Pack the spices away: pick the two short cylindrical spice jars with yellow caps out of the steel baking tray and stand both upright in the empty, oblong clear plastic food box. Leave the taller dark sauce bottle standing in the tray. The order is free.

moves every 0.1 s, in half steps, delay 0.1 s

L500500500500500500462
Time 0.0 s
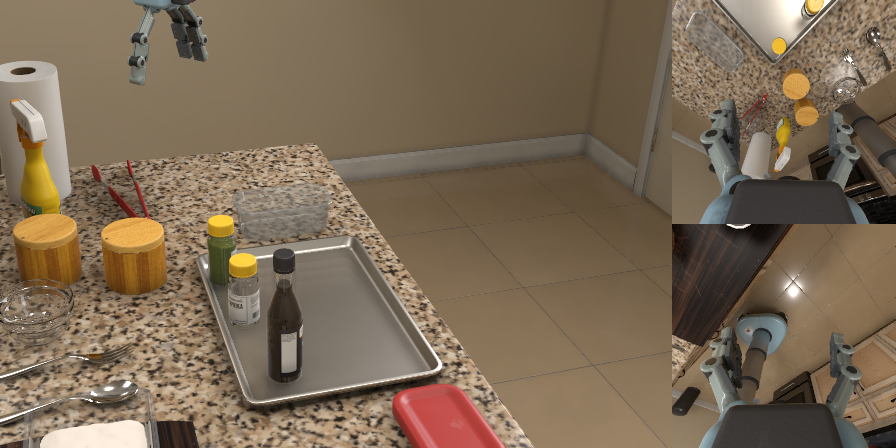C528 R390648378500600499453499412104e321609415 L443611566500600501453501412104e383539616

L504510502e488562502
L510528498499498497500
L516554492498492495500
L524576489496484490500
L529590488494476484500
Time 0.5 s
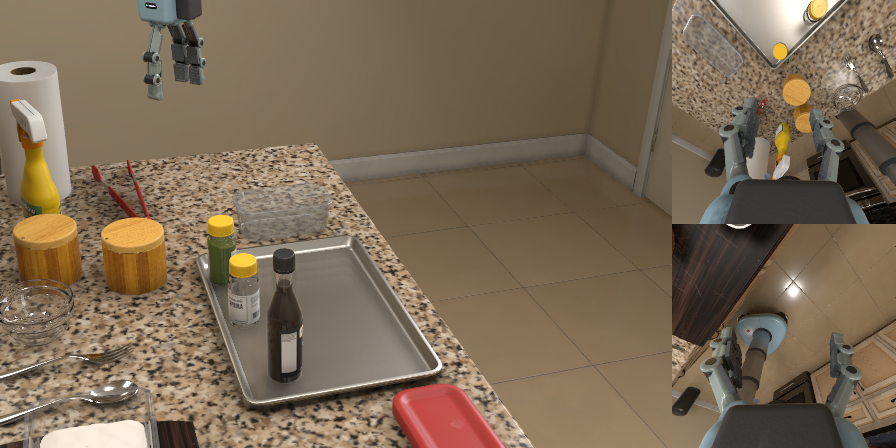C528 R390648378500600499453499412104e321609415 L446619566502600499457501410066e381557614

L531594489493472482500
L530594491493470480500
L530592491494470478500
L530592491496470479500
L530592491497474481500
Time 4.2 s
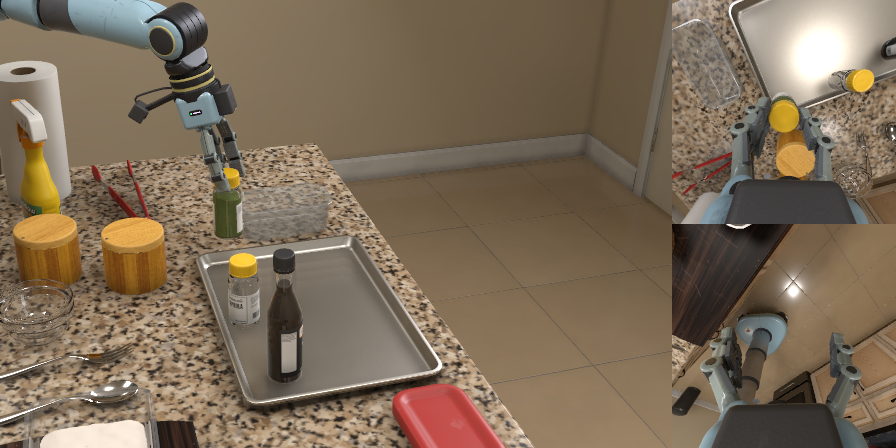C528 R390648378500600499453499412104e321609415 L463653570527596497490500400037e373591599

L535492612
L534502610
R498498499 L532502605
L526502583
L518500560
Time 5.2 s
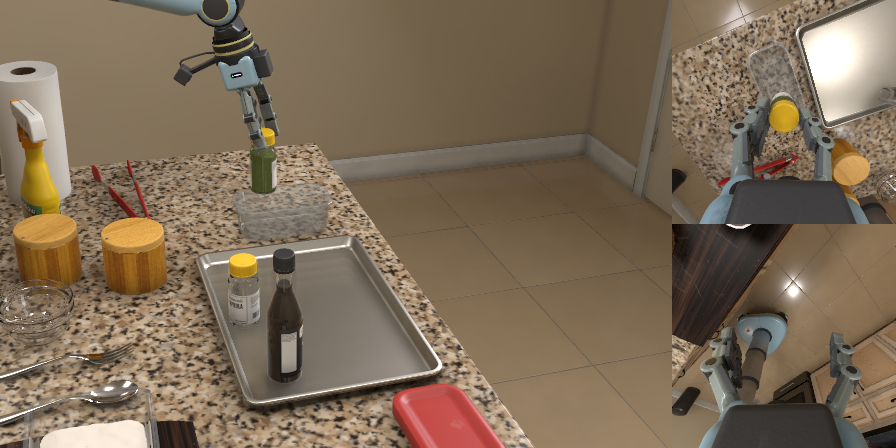C528 R390648378500600499453499412104e321609415 L474652603527596498491500400037e380580603

hold
hold
L498496499
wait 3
L498520499
L497542497
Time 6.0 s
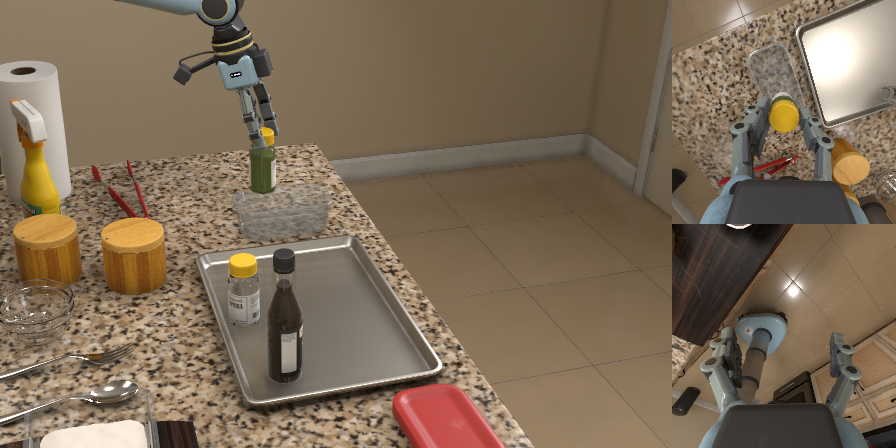C528 R390648378500600499453499412104e321609415 L473651603527596498491500400037e380579604

L497560497
L499564497
L500560500
L500550500
L500534500
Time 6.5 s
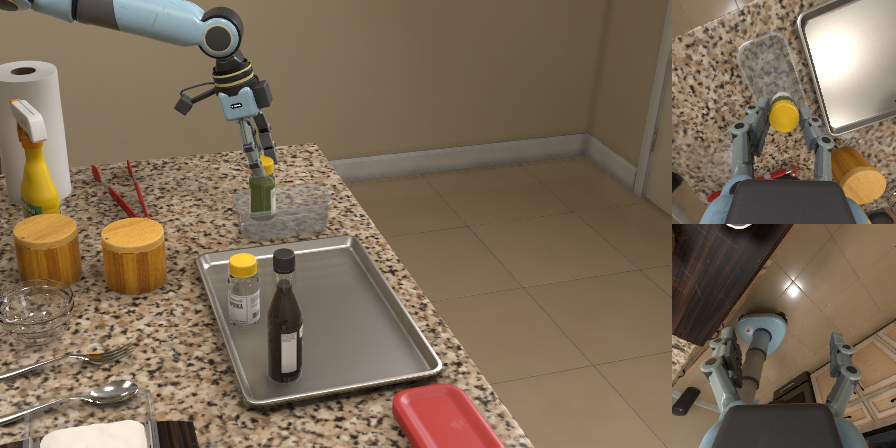C528 R390648378500600499453499412104e321609415 L473664603527596497491500400037e382587596

L498522499
L498510499
L497504501500500500520
hold
hold
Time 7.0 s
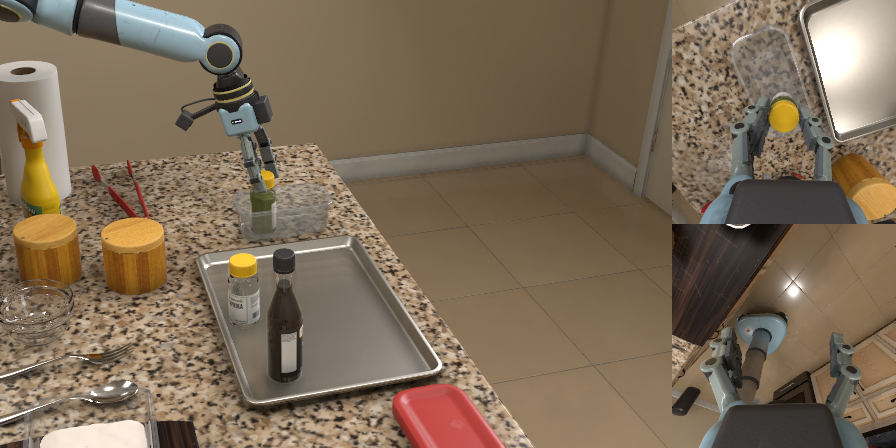C528 R390648378500600499453499412104e321609415 L473670603527596498491500400037e383589592

hold
hold
L498498499
hold
hold
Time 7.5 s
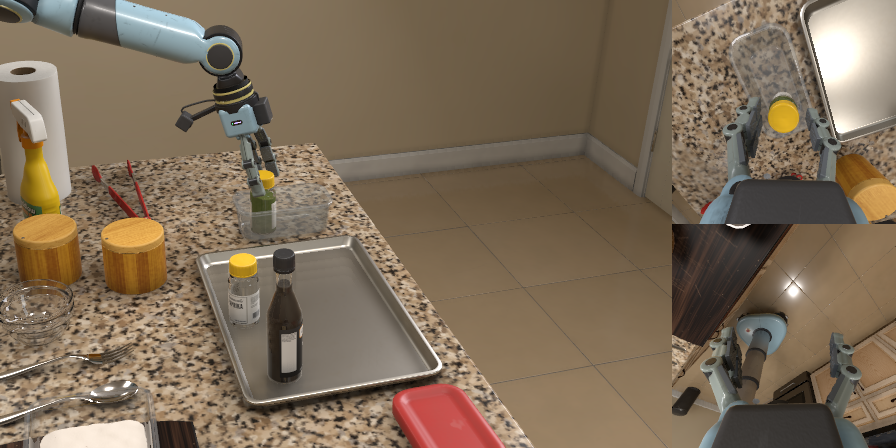C528 R390648378500600499453499412104e321609415 L473671603527596498491500400058e383589592

hold
L500476500
L499452497500498500500
L497430477501496498500
L493426449500492496508
L490446415499486491500
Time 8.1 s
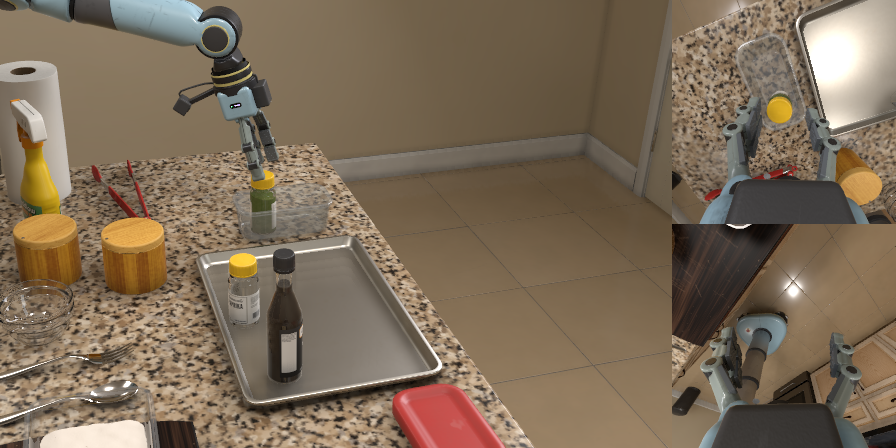C528 R390648378500600499453499412104e321609415 L473661600528596499493501400058e381587597

L489476391498478488500
L489498378499472487500
L490500379500470485500
L490500381501468483500
L491500383501468483500
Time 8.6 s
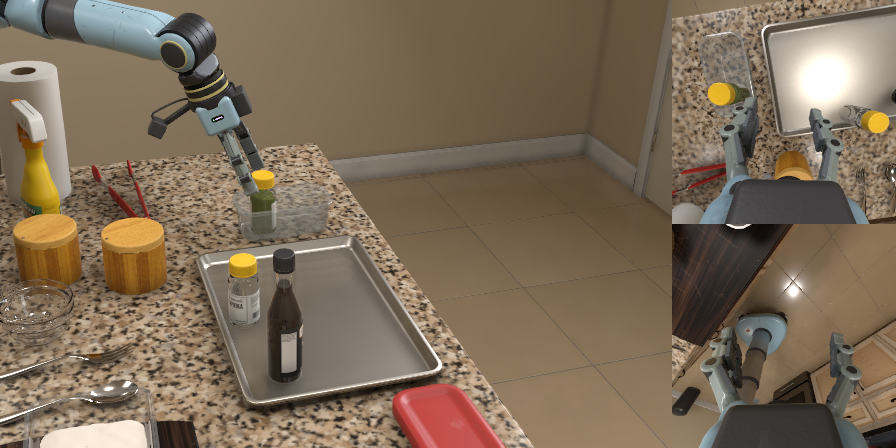C528 R390648378500600499453499412104e321609415 L471656576537593505511501401066e374593596

L491500383503468482500
L491500383504470484500
L489500382504474486500
L490500389505480489500
L490500411503488493500
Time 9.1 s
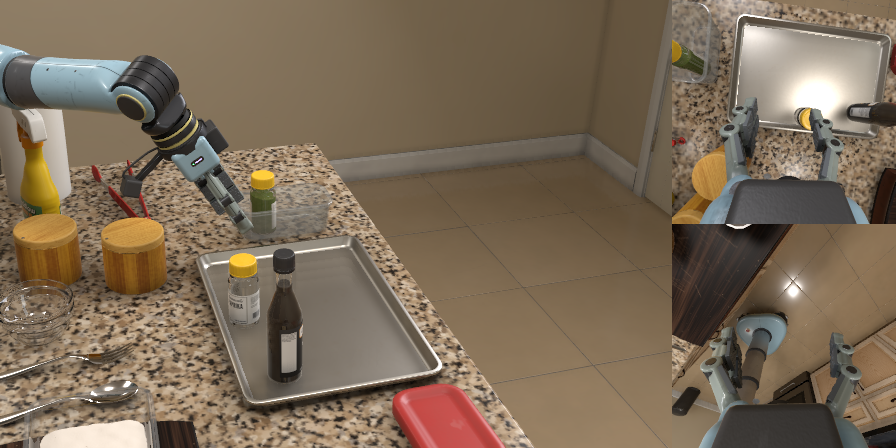C528 R390648378500600499453499412104e321609415 L468657543547586520539500408066e370611569

L493500439
L495500470
L499500491
hold
hold
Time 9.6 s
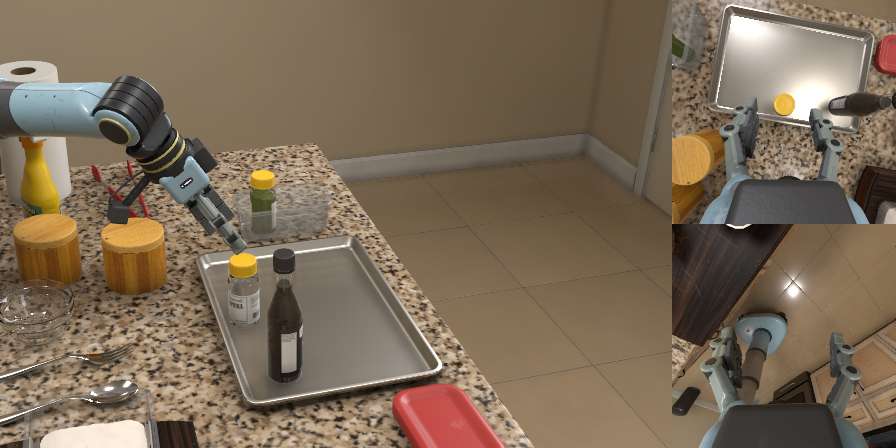C528 R390648378500600499453499412104e321609415 L467657532548585523542500409066e368616553

hold
L507520505
L516542509
L523556512
L524556510
L517548507
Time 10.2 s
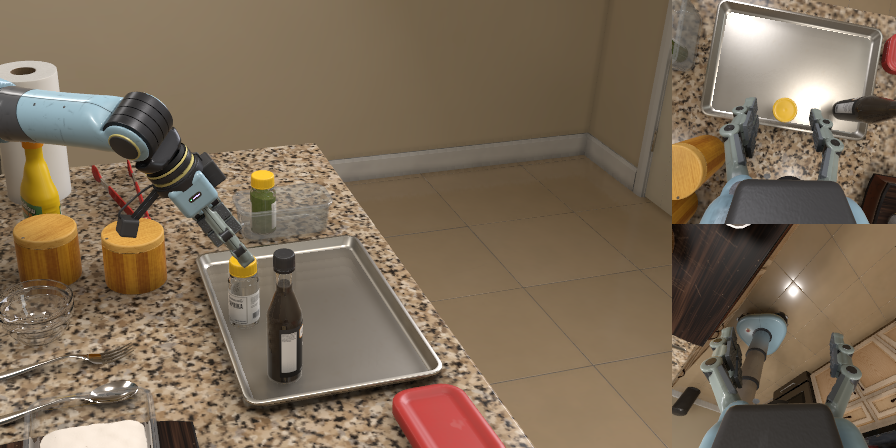C528 R390648378500600499453499412104e321609415 L470664533548585523542500409066e369615553

L508534506
L503516503
hold
hold
L500498500500500500461
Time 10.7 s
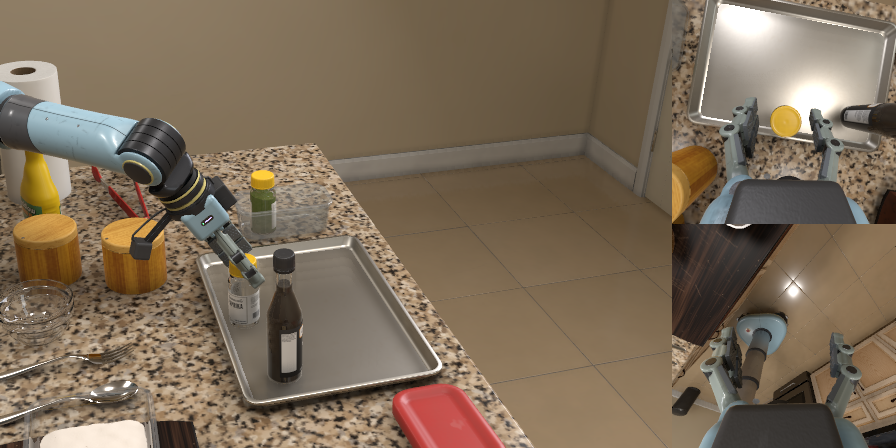C528 R390648378500600499453499412104e321609415 L473672535548585523542500409066e371615551

hold
hold
hold
hold
L500500500
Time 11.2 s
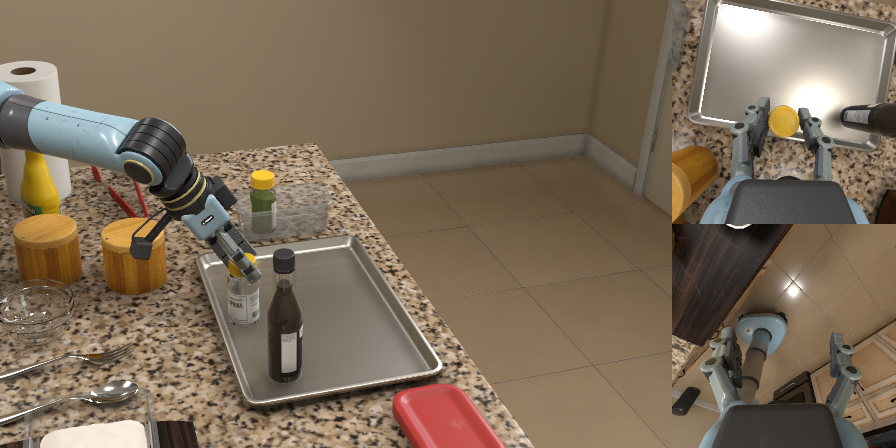C528 R390648378500600499453499412104e321609415 L473672535548585523542500409037e371615551

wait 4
L500502500
hold
hold
L500480500
L501456503
L505426515
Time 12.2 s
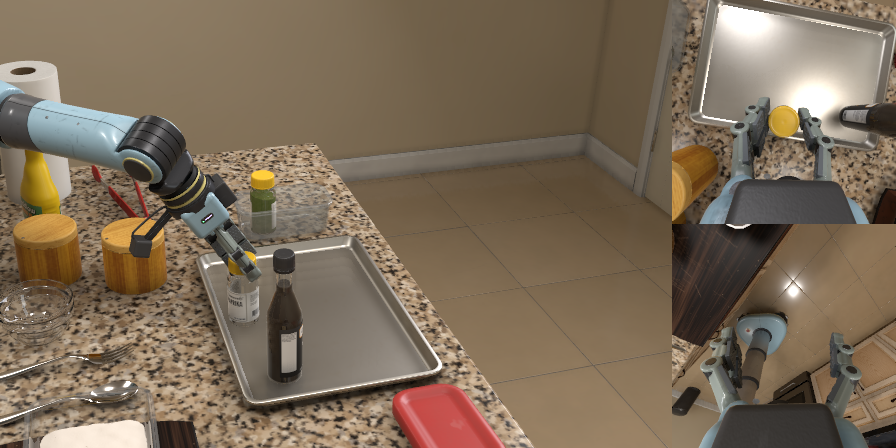C528 R390648378500600499453499412104e321609415 L473669535548585523542500409037e371615551

L506412531
L514420560
L521444585
L526472604
L529488612
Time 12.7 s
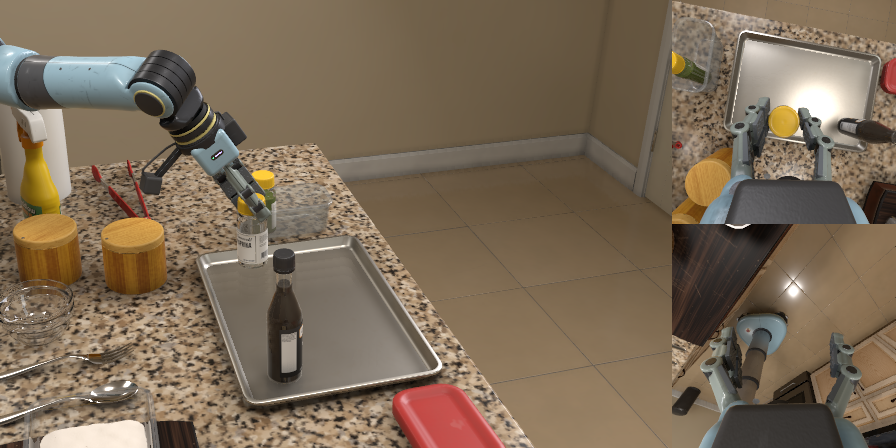C528 R390648378500600499453499412104e321609415 L475653545548585522542500409037e375610564

L528498614
L527502611
L525502610
L527500611
L527500611
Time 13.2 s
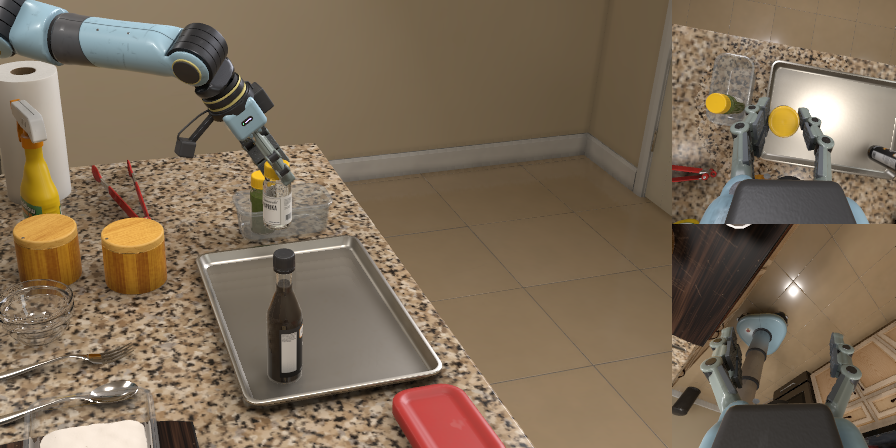C528 R390648378500600499453499412104e321609415 L483652576548585522542500409037e379600583

L526500609
L525500606
L524500601
L520500580
L513500556
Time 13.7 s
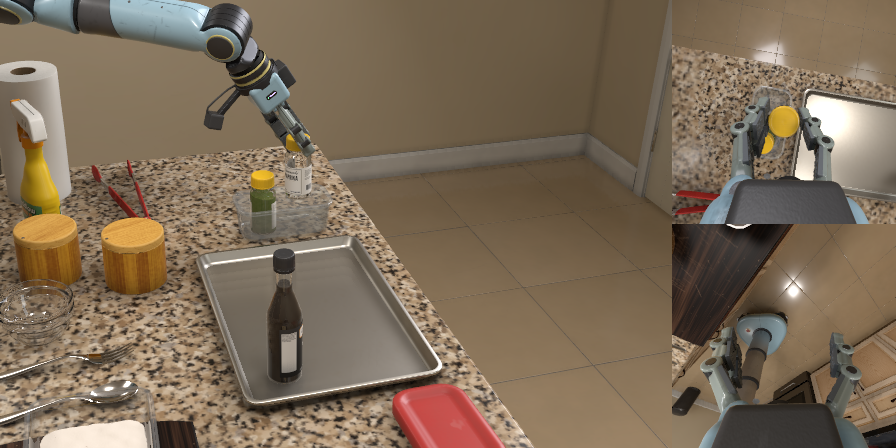C528 R390648378500600499453499412104e321609415 L490653603548585522542500409037e383590591

L505498528
hold
L498498499
hold
hold
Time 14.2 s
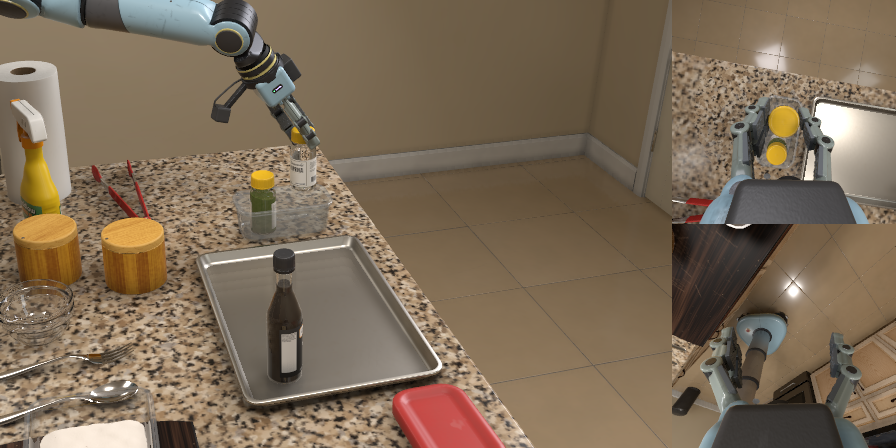C528 R390648378500600499453499412104e321609415 L491653609548585523542500409037e386588592

hold
L502518501
L504540500
L503560499500502500500
L501564498
L499560497
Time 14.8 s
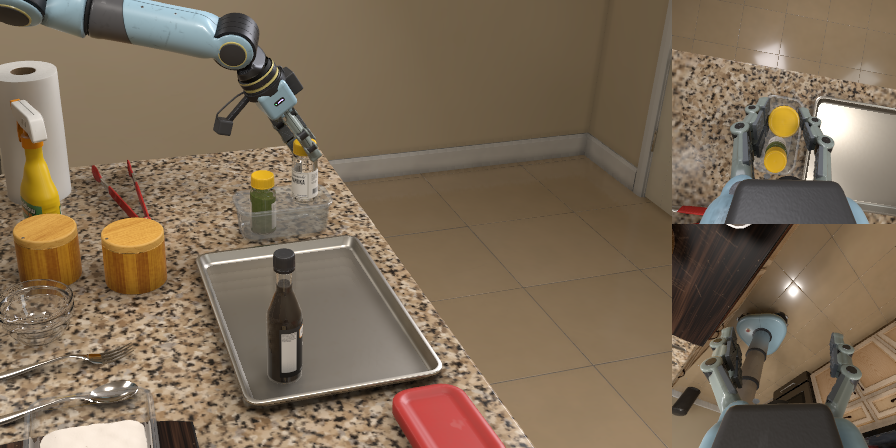C528 R390648378500600499453499412104e321609415 L492658609548585522542500409037e388590587

L499548497
L498534499
L498522499
L498510499
L498506499
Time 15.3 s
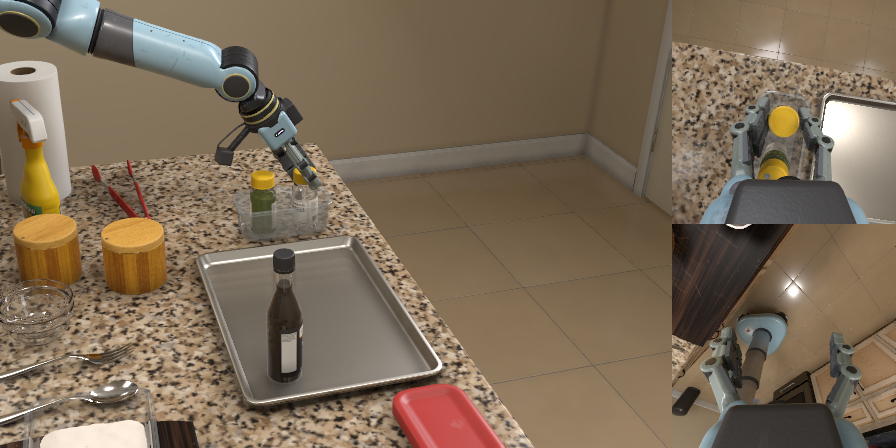C528 R390648378500600499453499412104e321609415 L492671609548585522542500409037e393591578

hold
hold
L498506499497500501521
hold
hold
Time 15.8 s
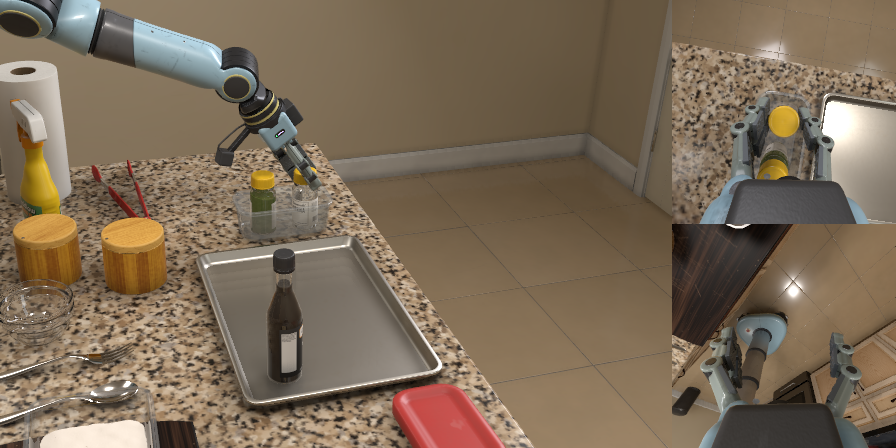C528 R390648378500600499453499412104e321609415 L492671609548585522542500409039e394590578

hold
L498494499
L500476500
L499452502
L496426500
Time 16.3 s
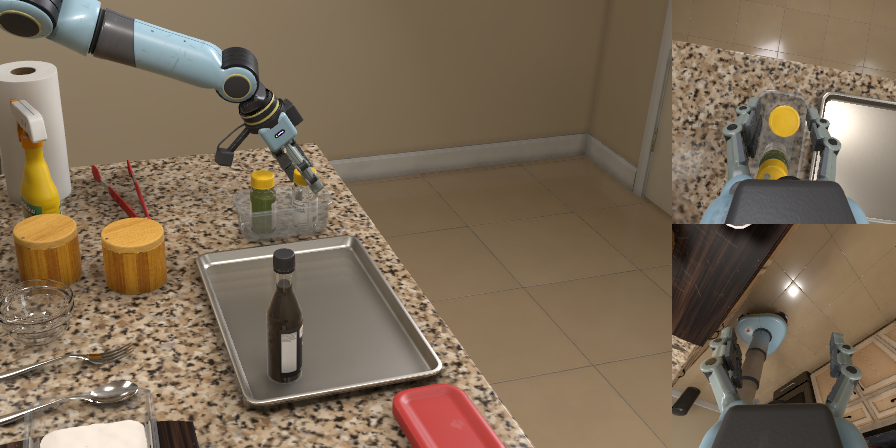C528 R390648378500600499453499412104e321609415 L492670608548585521542499409058e393590579

L487410495500500500535
L469408485
L456418475
L455440472
L464460478
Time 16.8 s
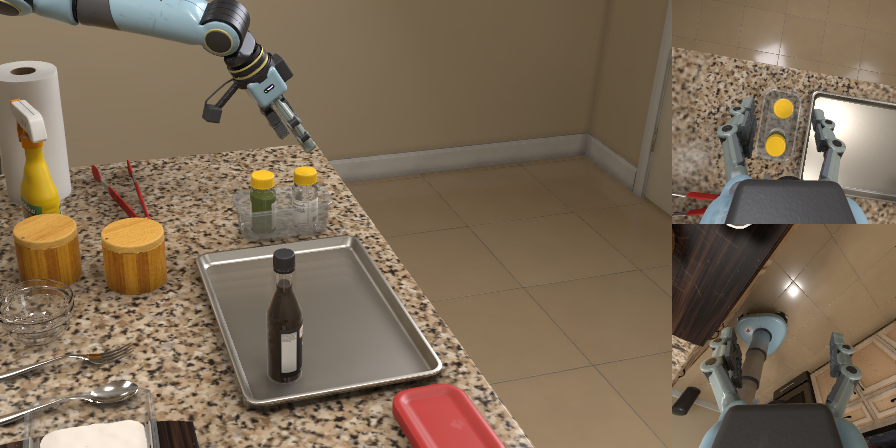C528 R390648378500600499453499412104e321609415 L487650606548585522542500409077e381587597

R500500500 L479482487
hold
hold
hold
hold
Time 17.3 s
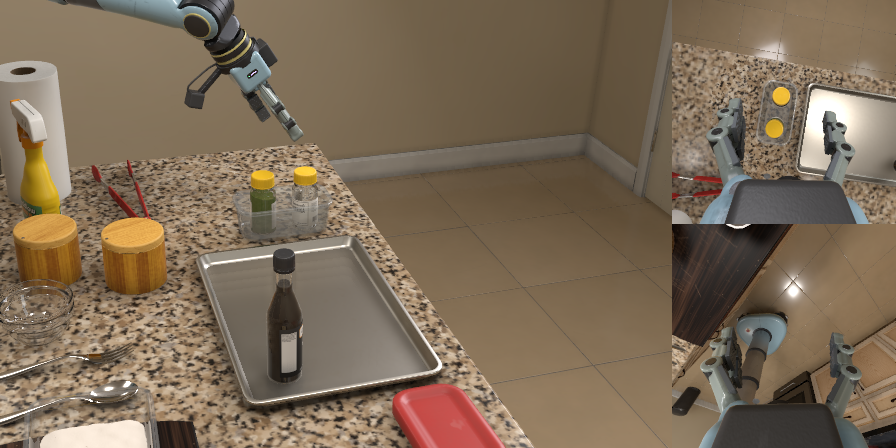C528 R390648378500600499453499412104e321609415 L483645602548585522542500409093e377582603

hold
hold
L497498501
hold
hold
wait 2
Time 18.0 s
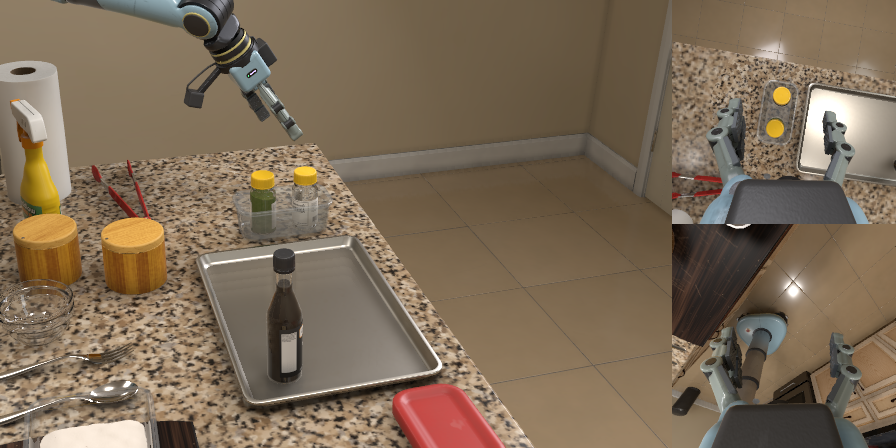C528 R390648378500600499453499412104e321609415 L482645603548585522542500409093e377582604

hold
hold
hold
hold
hold
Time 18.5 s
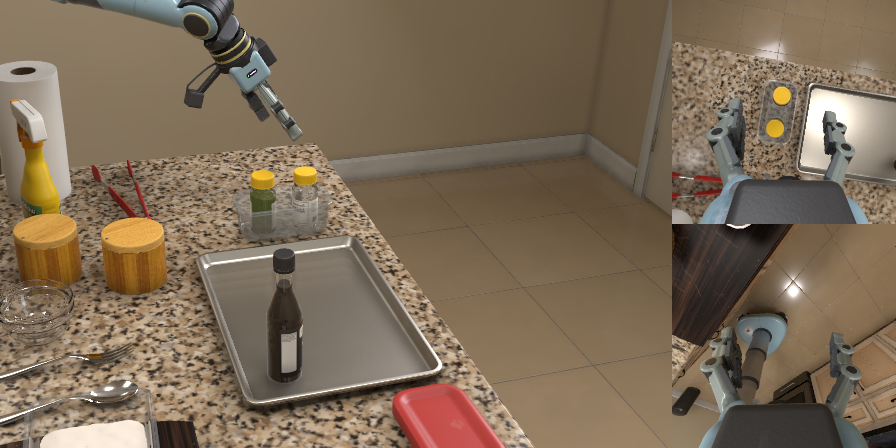C528 R390648378500600499453499412104e321609415 L482645603548585522542500409093e377582604

hold
hold
hold
hold
hold
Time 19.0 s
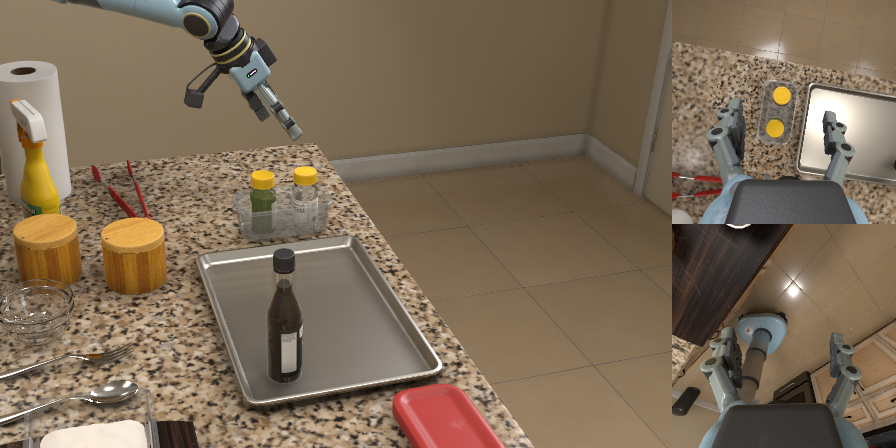C528 R390648378500600499453499412104e321609415 L482645603548585522542500409093e377582604

done
